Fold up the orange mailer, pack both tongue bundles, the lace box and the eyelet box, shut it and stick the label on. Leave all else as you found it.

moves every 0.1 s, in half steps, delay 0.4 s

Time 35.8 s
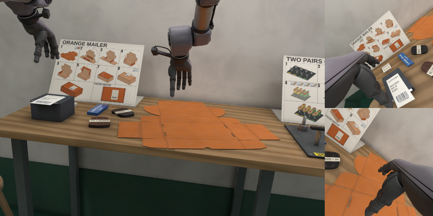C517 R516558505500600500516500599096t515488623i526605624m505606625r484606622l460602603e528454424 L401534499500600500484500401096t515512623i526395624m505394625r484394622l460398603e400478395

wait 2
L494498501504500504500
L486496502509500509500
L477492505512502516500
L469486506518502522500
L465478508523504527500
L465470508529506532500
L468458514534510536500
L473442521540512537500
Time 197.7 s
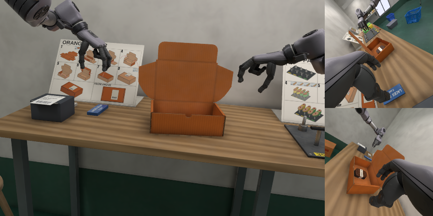C517 R580544483470594516418466546058t515510624i524583625m505583625r489540566l473538559e616505389 L438543518499600500402499518074t515498624i525408626m505409625r489460566l473462559e412489449

R500544500e500544500 L500544500e500544500
R500532500e502536500 L500532500e498536500
R500516500e502520500 L500514500e498518500
R500504500
hold
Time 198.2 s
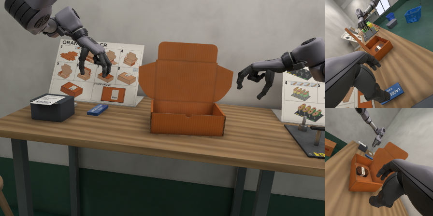C517 R580552483470594516418466546058t515510624i524583625m505583625r489540566l473538559e615514389 L438552518499600500402499518074t515498624i525408626m505409625r489460566l473462559e412498449

L500502500
hold
L500504502
L502522514
L505546529
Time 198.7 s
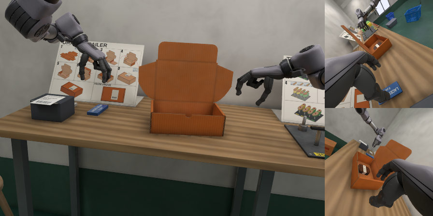C517 R580555483470594516418466546058t515510624i524583625m505583625r489540566l473538559e616517389 L438555518499600500402499518074t515498624i525408626m505409625r489460566l473462559e411501449

L507566543
L507576547
L507568543
L506554535
L502528518502500500500
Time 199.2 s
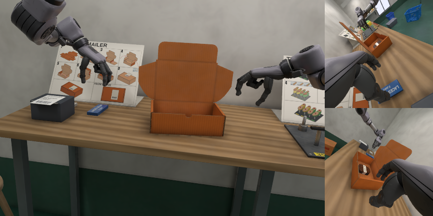C517 R580555483470594516418466546058t515510624i524583625m505583625r489540566l473538559e616517389 L439561523500600500402500518074t515498624i525408626m505409625r489460566l473462559e418504456

L499510506
L498502500
hold
L500502500
L500518498
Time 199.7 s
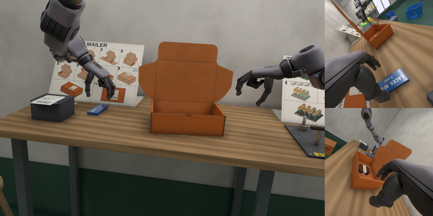C517 R580555483470594516418466546058t515510624i524583625m505583625r489540566l473538559e616517389 L440575531500600500402500518074t515498624i525408626m505409625r489460566l473462559e427504466

L500534496500502500500
L500544496
L500542498500502500500
L500540498
L500534500
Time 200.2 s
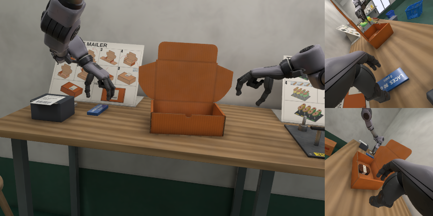C517 R580555483470594516418466546058t515510624i524583625m505583625r489540566l473538559e616517389 L440577531500600500402500518074t515498624i525408626m505409625r489460566l473462559e428504467

L500522500
hold
hold
Lt500497500i500501500m500501500
Lt500494500i500504500m500505500
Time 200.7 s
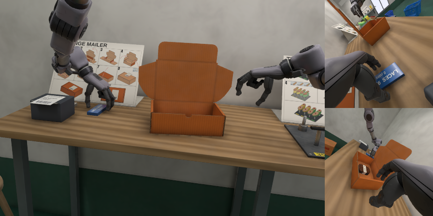C517 R580555483470594516418466546058t515510624i524583625m505583625r489540566l473538559e616517389 L440588530500600500402500519074t515498624i525408626m505409625r489460566l473462559e432503472

Lt500491500i499507500m500508500
Lt500489500i499510500m500510500
Lt500488500i499511500m500511500
Lt500489500i499511500m500511500
Lt500496500i500505500m500505500
Lt500503500i500505500
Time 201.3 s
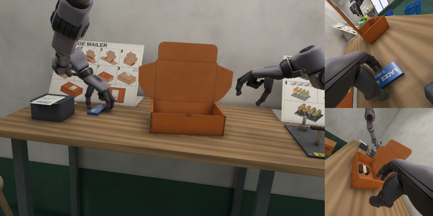C517 R580555483470594516418466546058t515510624i524583625m505583625r489540566l473538559e616517389 L440588530500600500402500519062t515491624i524414626m505415625r489460566l473462559e432503472

Lt500499500i500502500m500502500
Lt500493499i500503499m500504499r500500498l500500499
Lt501487498i500504499m500506498r500500497l500500497
hold
Lt501488498i500506499m500506498r500500497
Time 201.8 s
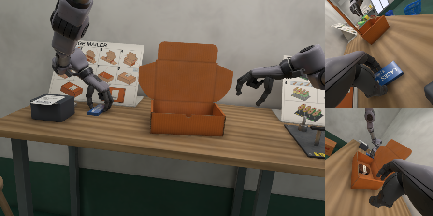C517 R580555483470594516418466546058t515510624i524583625m505583625r489540566l473538559e616517389 L440588530500600500402500519044t515484624i523425626m505424626r489460566l473462559e432503472

Lr500500497l500500498
Ll500500498
Lm500506499r500500497l500500498
Ll500500498
L500496500
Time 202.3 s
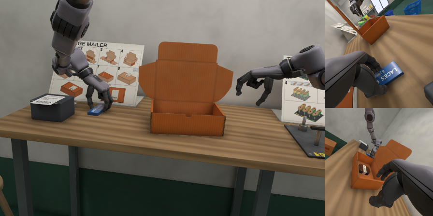C517 R580555483470594516418466546058t515510624i524583625m505583625r489540566l473538559e616517389 L440588530500600500402500519040t515481624i523426625m505426625r489460561l473462556e432503472

L502474498r500499498l500499498
L507450493
L530446469500496500500
L557452446500494500500r500499499l500499499
L577462428498492500500
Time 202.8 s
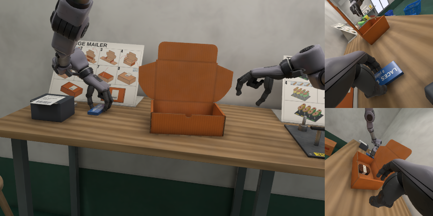C517 R580555483470594516418466546058t515510624i524583625m505583625r489540566l473538559e616517389 L440586530500600500402500519040t515481624i523426625m505426625r488459558l473462553e431504471

L581462427498492498500
L579464431500492498500
L579464431500492498500
L581466429498492498500
L581466431498492498500
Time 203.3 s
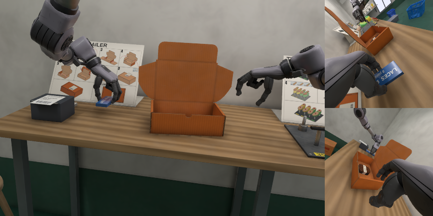C517 R580555483470594516418466546058t515510624i524583625m505583625r489540566l473538559e616517389 L454574517499600500401499514040t515481624i523426625m505426625r488458556l472461552e425511448

L583472443500492498500
L589478458500492498500
L601488478498494498500
L607496496498494498500
L612498505
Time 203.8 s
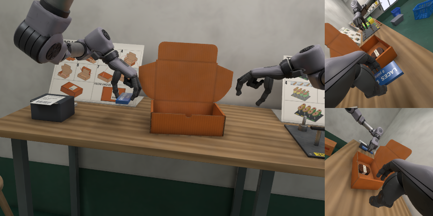C517 R580555483470594516418466546058t515510624i524583625m505583625r489540566l473538559e616517389 L475565499499600501400499507040t515481624i523426625m505426625r488458556l472461552e425515430

L610498505500496500500
L610498505500494500500
L608502505500494500500
L592520505500496498500
L568540504
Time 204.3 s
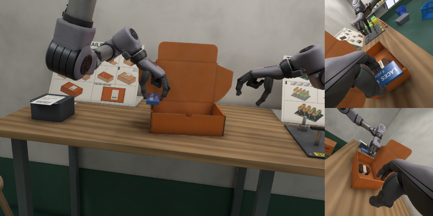C517 R580555483470594516418466546058t515510624i524583625m505583625r489540566l473538559e616517389 L503563496500600500400500502040t515481624i523426625m505426625r488458556l472461552e451525428

L534560502500498500500
L512570499
L500564498
L498546500t500491499i500504500m500505499r500499499l500499499
L498524502t500497500i500502500m500502500r500499500
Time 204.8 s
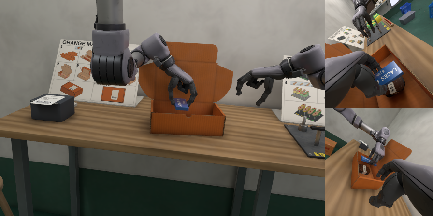C517 R580555483470594516418466546058t515510624i524583625m505583625r489540566l473538559e616517389 L524571497500600500400500499040t515481624i523426625m505426625r488458556l472461552e473527426

Lt500501500i500499500m500499500r500501500l500501500
L500500500r500501501l500501501
Li500499500m500499500
Lt500501500i500499500m500499500
Lt500502500i500497500m500497500
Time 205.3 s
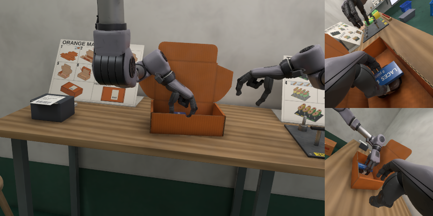C517 R580555483470594516418466546058t515510624i524583625m505583625r489540566l473538559e616517389 L524581497500600500400500498042t515482624i523425625m505426626r488457556l472460551e473527426

Lt500507500i501494500m500493500r500501502l500501502
Li501494500m500493500r500501505l500501504
Lt500504500r500502506l500501505
Li500498500r500501506l500501505
Lr500500504
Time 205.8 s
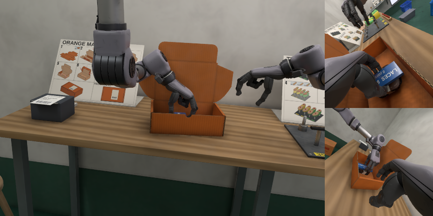C517 R580555483470594516418466546058t515510624i524583625m505583625r489540566l473538559e616517389 L524581496500600500400500498049t515486624i523421625m505421626r488458557l473461552e473527426

Li500499500r500500503l500500502
Ll500500501
hold
hold
L500470500
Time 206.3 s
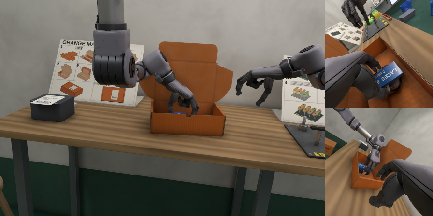C517 R580555483470594516418466546058t515510624i524583625m505583625r489540566l473538559e616517389 L524581496500600500400500498058t515490624i524417625m505417626r489460566l473462559e473527426

L498438500t500501500i500499500m500499500
L490422501500498500500t500505500i500495500m500495500
L478426499500494500500t500508500i501492500m500492500
L454446499500482500500t500509500i501491500m500491500
L434474496498470500500
L420492495498464500500
L414500496500462500500
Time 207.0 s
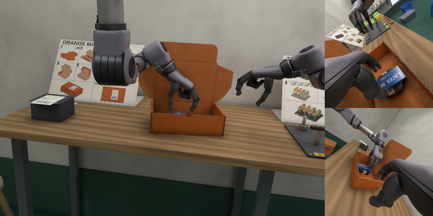C517 R580555483470594516418466546058t515510624i524583625m505583625r489540566l473538559e616517389 L523568496500600500400500497064t515492624i524414625m505414626r489460566l473463559e471527425

L414502496500462500500t500501500
L412502496500462500500
L412500496500462500500
L414500498500462500500
L411500504500462500500
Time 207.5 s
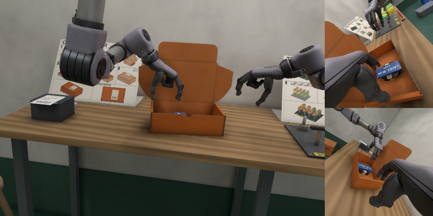C517 R580555483470594516418466546058t515510624i524583625m505583625r489540566l473538559e616517389 L504563496500600500405500469079t515500624i525406625m505406626r489460566l473463559e446524419

L412502512502466500500
L412502528502470502500
L411502542500474502500
L409500554500476500500
L405500557500476500500
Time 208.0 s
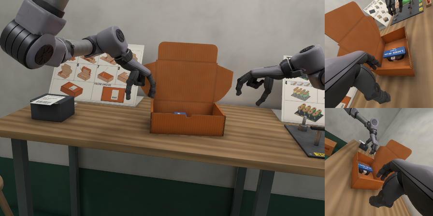C517 R580555483470594516418466546058t515510624i524583625m505583625r489540566l473538559e616517389 L480563496501600500421500438079t515500624i525406625m505406626r489460566l473463559e418510415

L407500558500478500500
L409502558502478502500
L409502558502476502500
L409502558500476502500
L406502560500476500500
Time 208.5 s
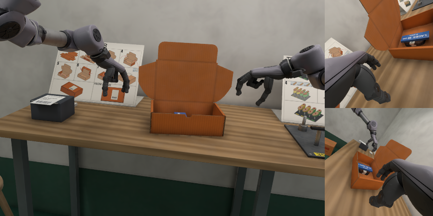C517 R580555483470594516418466546058t515510624i524583625m505583625r489540566l473538559e616517389 L456563509501600499438500421079t515500624i525406625m505406626r489460566l473463559e404498423

L409500558502478500500
L407502558502476502500
L407502558500476502500
L409502558500476502500
L411504556502478502500
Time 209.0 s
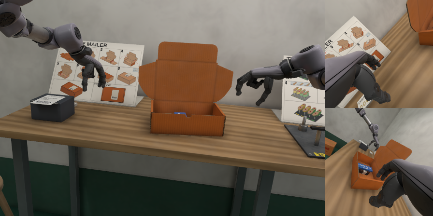C517 R580555483470594516418466546058t515510624i524583625m505583625r489540566l473538559e616517389 L432563525501600499456500410079t515500624i525406625m505406626r489460566l473463559e400493431

L428522546502480502500
L450542534500482500500
L476554517500488500500
L493554505500492502500
L502538498
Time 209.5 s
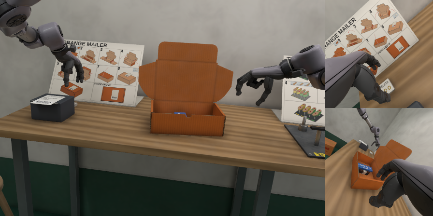C517 R580555483470594516418466546058t515510624i524583625m505583625r489540566l473538559e616517389 L408564540500600500476500403079t515500624i525406625m505406626r489460566l473463559e404495442

hold
hold
hold
L502520498
L500538498500502500500
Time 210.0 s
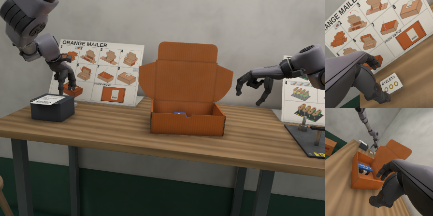C517 R580555483470594516418466546058t515510624i524583625m505583625r489540566l473538559e616517389 L403575543500600499485500401079t515500624i525406625m505406626r489460566l473463559e410500447

L502546496
L500544498
L500540500
L500534500
L500520500
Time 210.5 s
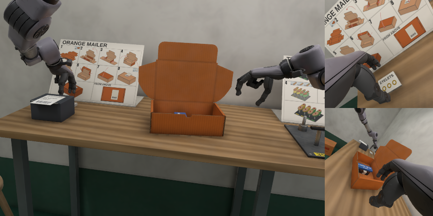C517 R580555483470594516418466546058t515510624i524583625m505583625r489540566l473538559e616517389 L403580543500600500484500401079t515500624i525406625m505406626r489460566l473463559e414503449

hold
hold
L500500500t500497500i500502500m500501500
Lt500494500i500505500m500505500
Lt500491500i499508500m500508500
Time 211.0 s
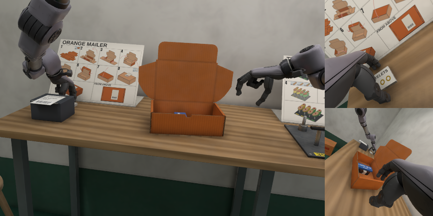C517 R580555483470594516418466546058t515510624i524583625m505583625r489540566l473538559e616517389 L403588543500600500484500401079t515500624i525406625m505406626r489460566l473463559e418505452

Lt500490500i499510500m500510500
Lt500489500i499511500m500511500
Lt500489500i499511500m500511500
Lt500498500i500501500m500501499
Lt501494500i500503500m500503499r500500498l500500499
Lt501489499i500504500m500504499r500500497l500500497
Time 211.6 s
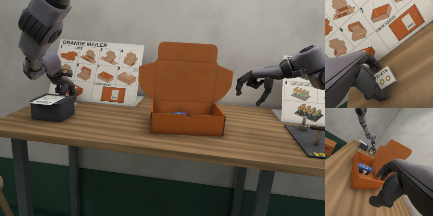C517 R580555483470594516418466546058t515510624i524583625m505583625r489540566l473538559e616517389 L403588543500600500484500401060t515490624i524416625m505416626r489460566l473463559e418505452

Li500506499m500506499
Lt501489498i499507499m500507499r500500497
Lt500489498r500500497l500500498
Ll500500498
Lr500500497l500500498
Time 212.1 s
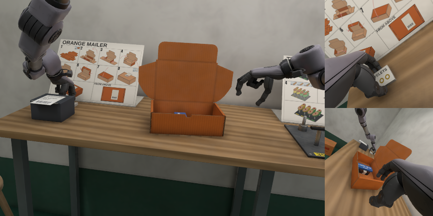C517 R580555483470594516418466546058t515510624i524583625m505583625r489540566l473538559e616517389 L403588543500600500484500401046t515483624i523423625m505422625r489460563l473463556e418505452

Ll500499498
L500494500t501488499r500499497l500499498
L498468500
L498440500500502500500
L504420496500512500500r500499499l500499499
L517416490500520500500
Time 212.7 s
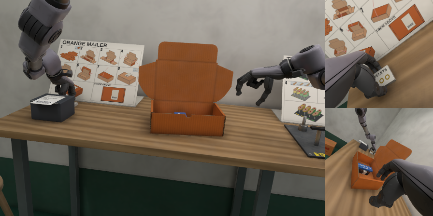C517 R580555483470594516418466546058t515510624i524583625m505583625r489540566l473538559e616517389 L403588543500600500484500401045t514483624i523423625m505423625r489460559l473462554e418505452

L543436473500526500500
L567468458500528498500r500499499l500499499
L585488445498528498500
L593492442498528498500
L593492442500530498500
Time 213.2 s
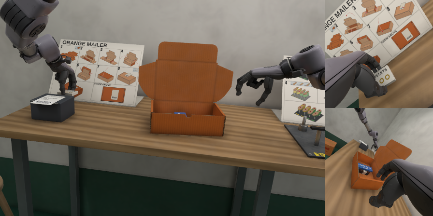C517 R580555483470594516418466546058t515510624i524583625m505583625r489540566l473538559e616517389 L406571542499600500474500403045t514483625i523423625m505423625r488458557l472461552e407498443

L591492442500530498500
L593494442498528498500
L593492442498528498500
L591492444500530498500
L593494442500530500500
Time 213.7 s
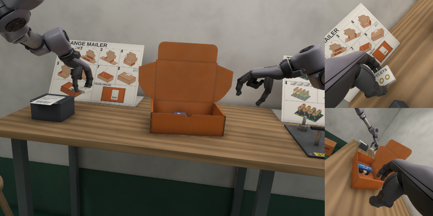C517 R580555483470594516418466546058t515510624i524583625m505583625r489540566l473538559e616517389 L428567527499600500450500413045t514483625i523423625m505423625r488457556l472460551e403497431

L593494444500528500500
L595492443498530498500
L591492442498530498500
L591492446498528498500
L596494453500530500500
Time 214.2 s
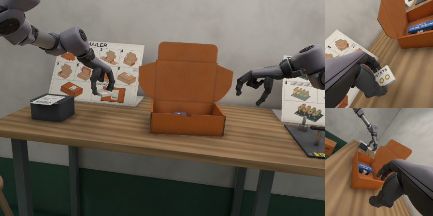C517 R580555483470594516418466546058t515510624i524583625m505583625r489540566l473538559e616517389 L452565511499600501430500429045t514483625i523423625m505423625r488457556l472460551e406500423

L599496463500530500500
L603496482498530498500
L607498496498532498500
L610498505500534500500
L610498507500534500500
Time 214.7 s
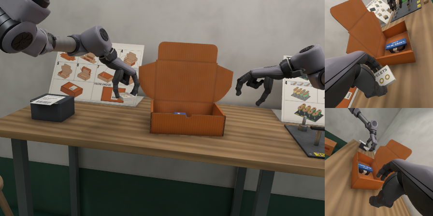C517 R580555483470594516418466546058t515510624i524583625m505583625r489540566l473538559e616517389 L476563497499600501413499450045t514483625i523423625m505423625r488457556l472460551e420512417

L608498507498532500500
L606502506498532500500t502488498
L598512505500530498500
L578524503500524498500
L546546501500514500500
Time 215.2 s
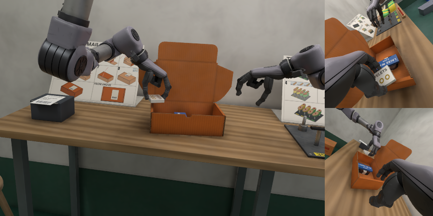C517 R580555483471594516418466546058t515510624i524583625m505583625r489540566l473538559e616517389 L504563496500600500403500478045t514483625i523423625m505423625r488457556l472460551e454526422

L518560502
L500558500
L498542500t501491499i500504500m500504499
L498524500t500497500i500502500m500502500
Lt500501500i500499500m500499500
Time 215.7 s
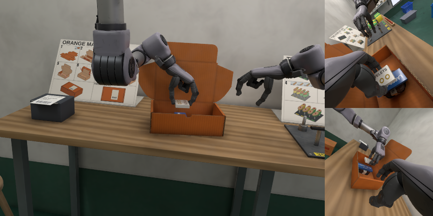C517 R580555483471594516418466546058t515510624i524583625m505583625r489540566l473538559e616517389 L524570497500600500400500498045t515483624i523423625m505423625r488457556l472460551e473527426

hold
Li500499500m500499500
Lt500501500i500499500m500499500
Lt500503500i500497500m500497500
Lt500507500i501494500m500494500r500501503l500501502
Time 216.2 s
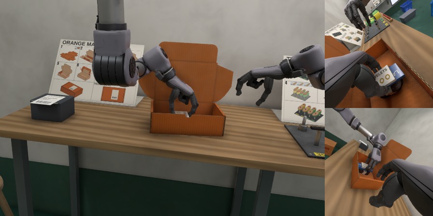C517 R580555483470594516418466546058t515510624i524583625m505583625r489540566l473538559e616517389 L524578496500600500400500498048t515485625i523422626m505422625r488457556l472460551e473527426

Lt500507500i501494500m500494500r500502506l501502505
Lr500503507l501502506
Lt500502500r500501506l500501505
Lr500500504l500500504
Lr500500503l500500502
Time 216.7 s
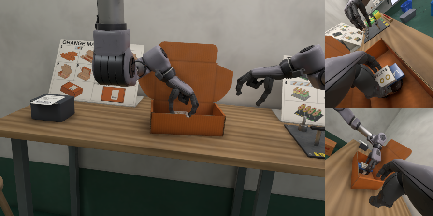C517 R580555483470594516418466546058t515510624i524583625m505583625r489540566l473538559e616517389 L524578496500600500400500498057t515489625i524417626m505417625r488458557l472461552e473527426

hold
Lr500500501
hold
hold
R503496510508494499500t500498500i500503500m500503500 L500470500
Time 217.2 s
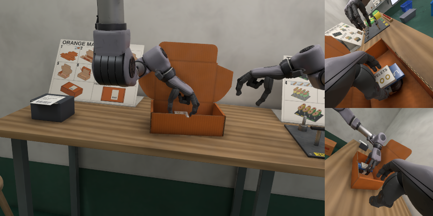C517 R580555483470594516418466546058t515510624i524583625m505583625r489540566l473538559e616517389 L524578496500600500400500498063t515493625i524415626m505415625r489460566l473462559e473527426

R506492521519488496500 L500440500t500499500
R509490529527482495500t500498500i500502500m500502500 L494426503504504496500
R510490531529480493500 L486432502509508495500
R510488533531480494500 L473448503515512490500
R512488536531480494500 L463466506522518486500
R512488536531478494500 L457478507524522485500
R510490535531478494500 L455482509524522483500
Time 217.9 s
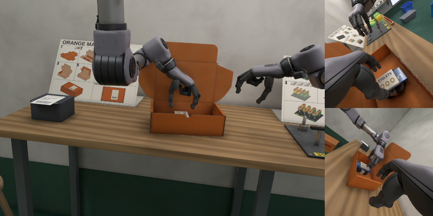C517 R581554488471592527413463532062t515509624i524585625m505586625r489540566l473538559e616518393 L523566497501600502400501500063t515492625i524415626m505414625r489460566l473462559e471527426

R512490534531480494500 L457484507524520483500
R512490534531480494500 L457484507526520485500
R512488534531478492500 L463484506524518487500
R512488536531478492500 L471488507518514488500
R514490536529480493500 L483494504511508493500
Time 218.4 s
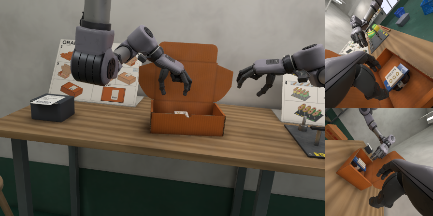C517 R584550498469583546407463504062t515508624i524585625m505586625r489540566l473538559e616519401 L514558499517596520402513518063t515492625i524415626m505414625r489460566l473462559e454526425

R512490536529480493500 L494498501
R510490531527482495500
R509492525523486497500
R506496515512492497500
hold
